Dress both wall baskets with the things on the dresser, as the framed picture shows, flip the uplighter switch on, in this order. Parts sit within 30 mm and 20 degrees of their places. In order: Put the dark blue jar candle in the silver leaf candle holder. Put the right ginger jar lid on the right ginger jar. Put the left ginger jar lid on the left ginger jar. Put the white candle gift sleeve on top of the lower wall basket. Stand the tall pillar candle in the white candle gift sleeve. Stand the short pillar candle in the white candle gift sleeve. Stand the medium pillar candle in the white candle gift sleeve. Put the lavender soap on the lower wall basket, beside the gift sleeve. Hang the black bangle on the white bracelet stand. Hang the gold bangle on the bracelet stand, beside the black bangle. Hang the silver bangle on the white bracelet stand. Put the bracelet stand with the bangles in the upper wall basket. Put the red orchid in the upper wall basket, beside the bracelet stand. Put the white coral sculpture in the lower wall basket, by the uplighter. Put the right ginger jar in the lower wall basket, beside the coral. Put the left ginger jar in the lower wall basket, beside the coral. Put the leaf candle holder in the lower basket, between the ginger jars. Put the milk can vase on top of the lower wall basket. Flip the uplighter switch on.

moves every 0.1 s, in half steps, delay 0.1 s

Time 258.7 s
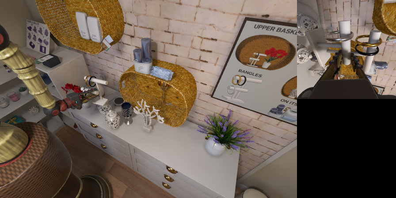C544 R404661436557524578509403524027e362542372

R436436570504496501500
R436436570
R438436568502498501500
R439434571
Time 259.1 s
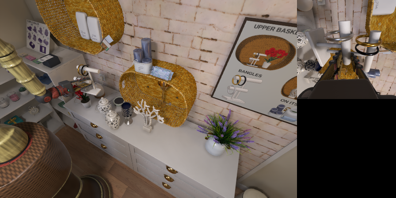C544 R390649451556524579509403523027e348532371

R438434570502500501500
R438434570
R438434568502502501500
R438434568
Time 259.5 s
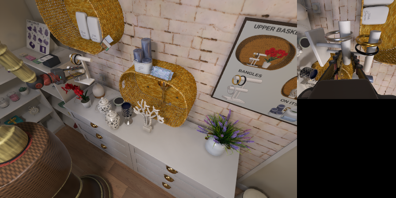C544 R377636466557524578509403523027e338524369

R438434568502502501500
R438434568504502501500
R438434568502504501500
R438434568502504499500
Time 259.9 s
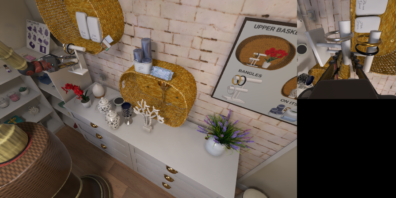C544 R364624481559524577510403522027e331520369

R438434568502504501500
R438434568502506501500
R438432568502506501500
R436434568502506501500
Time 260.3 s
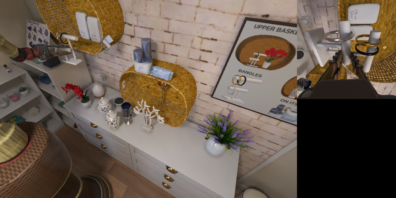C544 R350611496563524574511403522027e326518373

R439434566504506499500
R444438562504506499500
R450444555502506501500
R462454541502504501500
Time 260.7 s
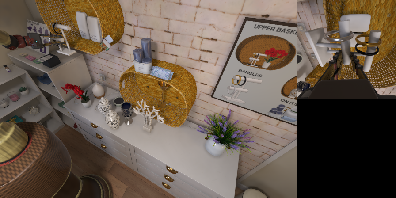C544 R338600510567523570512403521027e319519380

R474466526502504501500
R489480510
hold
R502492494
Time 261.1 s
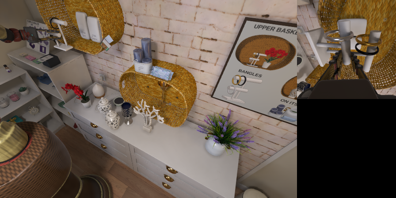C544 R333595516569524568513403521027e316520384

hold
hold
hold
R501496496
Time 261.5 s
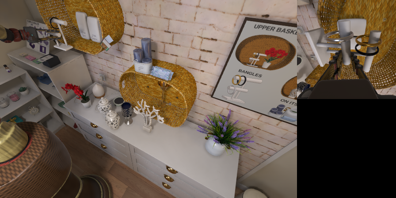C544 R333594516569524569512403521027e316520383

hold
R504494493
hold
hold
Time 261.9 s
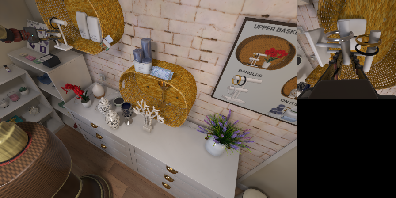C544 R333594516569524569512403521027e316520383

hold
R511496513
R521496530
R532498550
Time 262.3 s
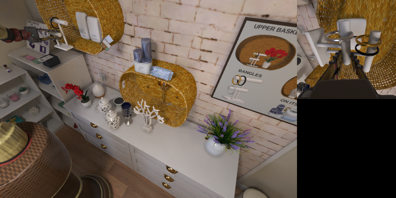C544 R334594518569524569512403521027e316520384

R538500558
R542498561
R538496558502500499500
R531496546
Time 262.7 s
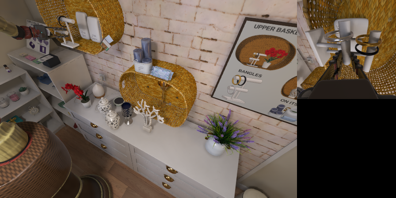C544 R342595531569524568513403521027e318525392

R522500533
R515504521
R511508511
R507504504
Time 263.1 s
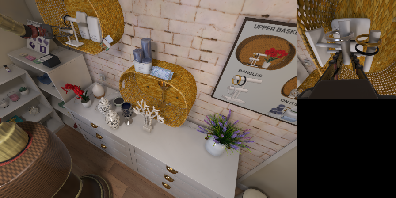C544 R346597539569523568512403521027e320529399

hold
R501496496
hold
hold
hold
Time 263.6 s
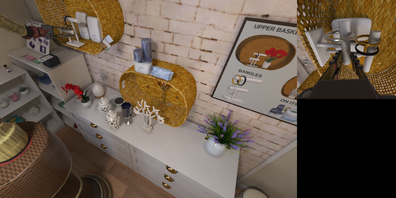C544 R347598539569523568512403521027e320530400

R502494494
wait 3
R502498494
R501500496
R501502496
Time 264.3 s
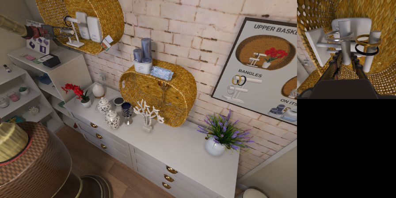C544 R347598539569523568512403521027e320530400

R501502496
R502502494
R502502494
R502500494
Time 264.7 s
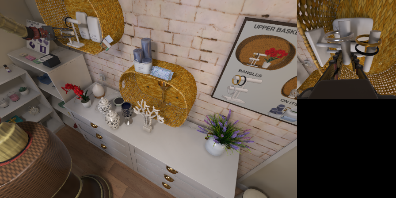C544 R347600539569523568512403521027e320531401

R502494494
hold
hold
hold
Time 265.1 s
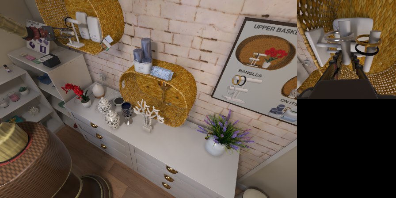C544 R347600539569523568512403521027e320531401

hold
hold
R501496496500500500517
hold
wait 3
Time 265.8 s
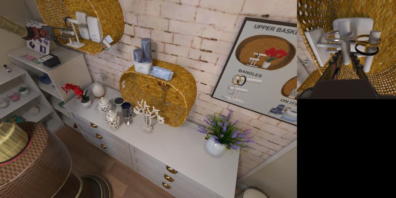C544 R347600539569523568512403521031e320531401

hold
hold
hold
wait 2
R485490479
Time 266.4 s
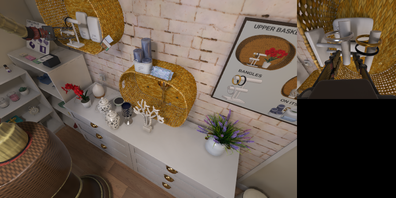C544 R347600539569523568512403521044e320531401

R469486463
R454482448
R452484441500500500540
R455502442501500502540
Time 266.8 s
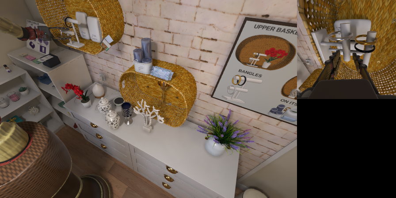C544 R341598534569523569512403521044e318528396

R467526446503502505540
R479558449506502508540
R485576448510500511540
R488590445511500513540
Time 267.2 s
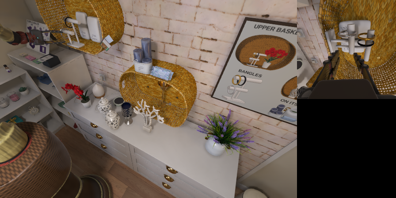C544 R333603522569524569515403518054e314526392

R487590441511500513540
R486594438511500513540
R484592438509498513534
R485592440508498515500
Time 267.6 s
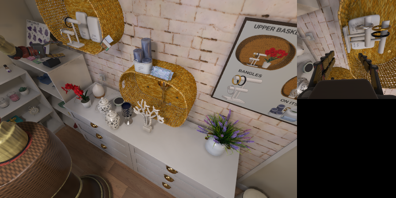C544 R330623511566524571524403511089e312531392

R487592441508498515500
R487594443508498515500
R487594441507498514500
R487594443506496516500
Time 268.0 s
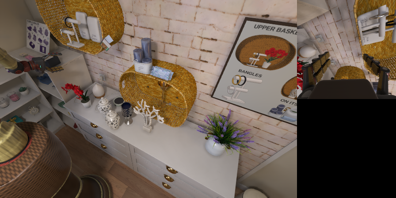C544 R327643499562526574534406505114e308537393

R485594440506496516500
R485594440505496518500
R485592440505496518500
R485592442504496518500
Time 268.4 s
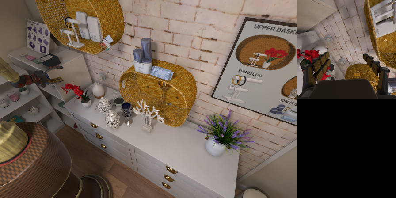C544 R324663488557529577544410501114e304546395

R485594440503496519500
R485592442503496519500
R487594441503498521500
R487594441503498521500
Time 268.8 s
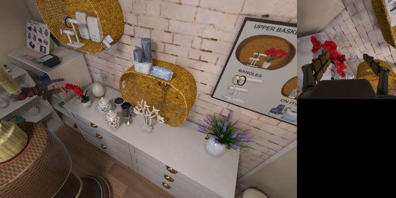C544 R321683476551534579556417500114e299558397

R485594442504498524500
R485592446505498528500
R490588454508502533500
R493578465510504534500
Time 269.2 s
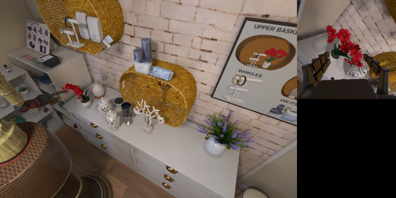C544 R318703465544540581569428497114e294571398

R496566476511506536500
R500554485511508536500
R502550492511510534500
R504564501509508527500
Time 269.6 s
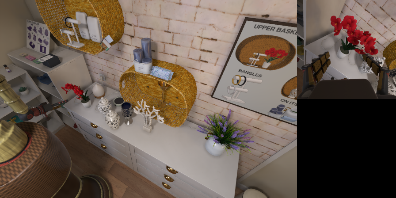C544 R317719459538543582585448489114e293584399

R509582513505508518500
R517590536507510514500
R524584558510514515500
R530570572514514516500
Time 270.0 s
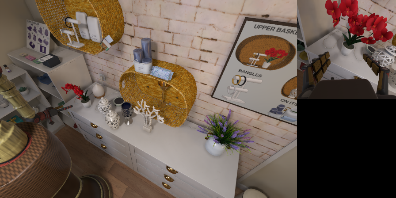C544 R319735463537544582590463479114e295600403

R534554582518514517500
R535538584520514518500
R531528577519514515500
R523516560513510512500
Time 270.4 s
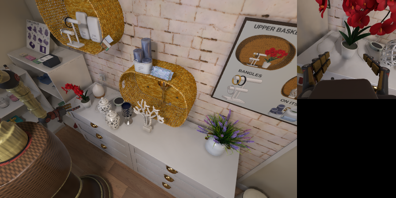C544 R325748480541538583591477465114e302618409

R516508542509504506500
R509498521505502503500e517522492
hold
hold
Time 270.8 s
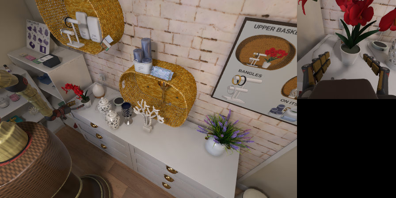C544 R329752490544534583590485459114e306625410

hold
R500498500
hold
R509498505
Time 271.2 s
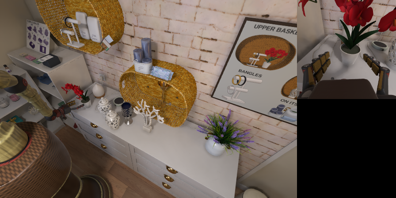C544 R328751490544534583590485459114e307625409

R521502514
R533508525
R541512534
R538512535
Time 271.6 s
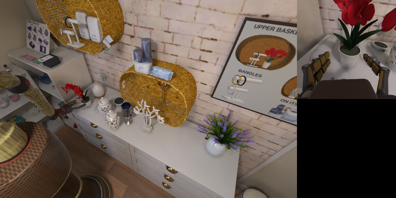C544 R332753493544534583590485459114e310627411

R532508536
R525510532
R522508533
R521510529
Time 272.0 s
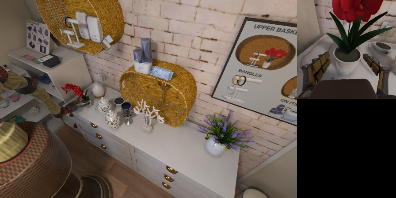C544 R339756501544534583590485459114e316631414

R517506527
R512504518
R506500508
hold
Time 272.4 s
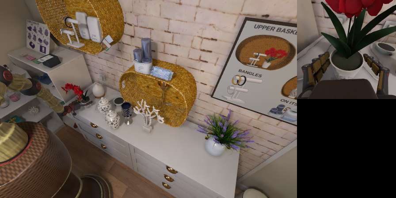C544 R342759507544534583590485459114e319635415

hold
hold
R501496496500500500469
hold
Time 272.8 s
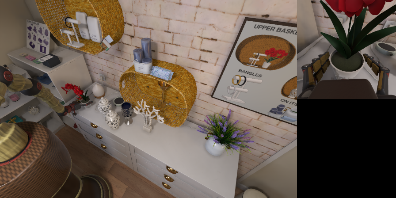C544 R342759507544534583590485459114e319635415

hold
hold
hold
hold
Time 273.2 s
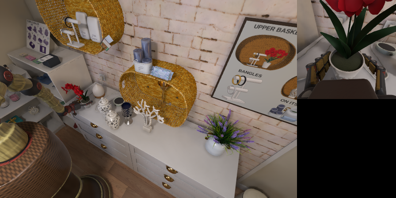C544 R342759507544534583590485459100e319635415

hold
hold
hold
hold
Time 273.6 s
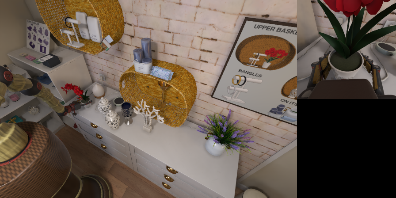C544 R342759507544534583590485459090e319635415

R501496498500500500490
hold
hold
hold
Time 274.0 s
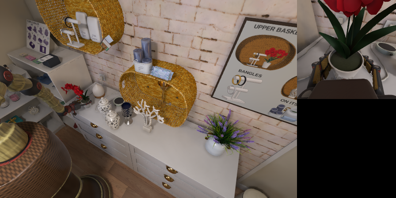C544 R342759507544535583590485459089e319635415

hold
hold
hold
R501474496
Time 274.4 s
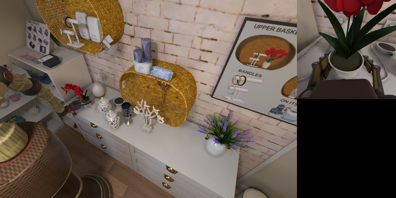C544 R342759507544535583590485459088e319635415

R501450496
R502418501502500501500
R505398497
R510386494
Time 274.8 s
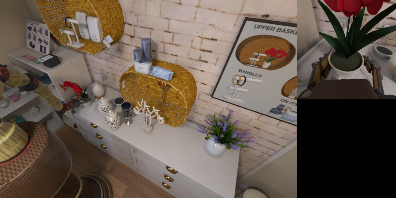C544 R342749507543534583590485459088e319627416

R516382494
R521382493
R524382494
R525384492
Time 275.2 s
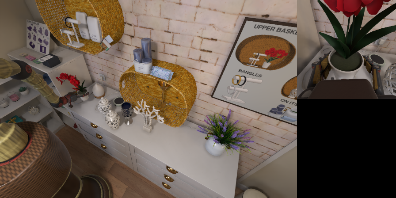C544 R345726506543535583590486460088e321605415

R525384492
R525382490
R525382490
R525382490
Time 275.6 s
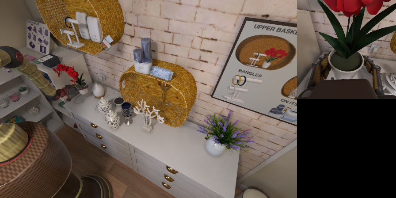C544 R350704504543535583590486459088e325583411

R525384492e519416460
R527384493
R527382493
R525382492
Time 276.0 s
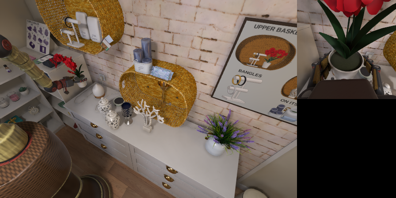C544 R355682503543534583590485459088e329564402

R526382495
R527384493500500500500
R526384495
R526384495500500500500
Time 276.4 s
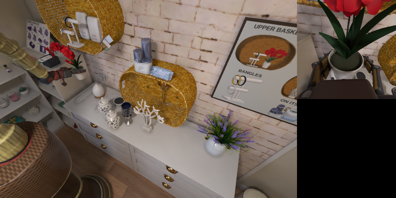C544 R360659502543535584590485460088e333546391

R528382495500500500500
R526384495
R526386495500498500500
R526386495
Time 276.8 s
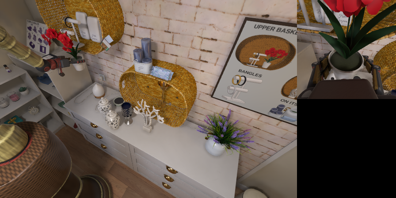C544 R365636502542535584591485461088e336531379

R528386495
R526394495
R522408496500498500500
R518428496
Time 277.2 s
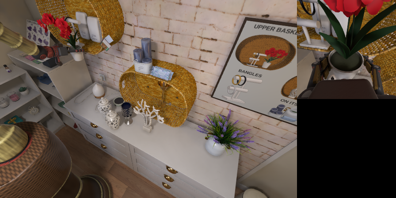C544 R370615502541535584591485462088e338520366

R513448497
R505472495
hold
hold
